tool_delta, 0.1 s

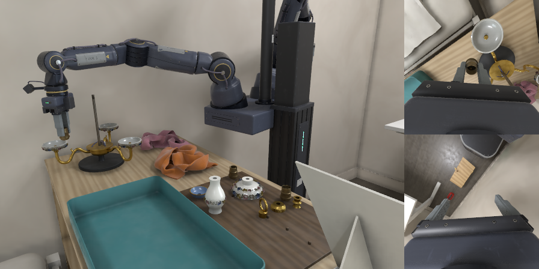R 539 84 1646, 0 100 0, -96 0 26, 110. L -467 260 922, 0 100 0, 7 0 100, 27. Base. Camera 430, -1 29 96, 100 2 0

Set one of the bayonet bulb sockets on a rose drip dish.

R500500500 L538521503500500482473 B500500500
